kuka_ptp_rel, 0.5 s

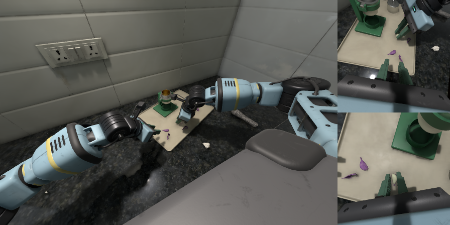R joints 103 60 -98 108 -108 56 4, 526 -281 26, 32 18 -93, 73 -67 12, 17. L joints 89 14 -78 99 -120 56 12, 479 -127 86, 22 -64 -73, -95 -32 0, 26. Torso joints 439. Base. Head -27 45. Camera 168 -37 513, 63 -32 -71, -46 -89 0

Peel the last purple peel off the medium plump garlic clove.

R: GRIP(9.9)
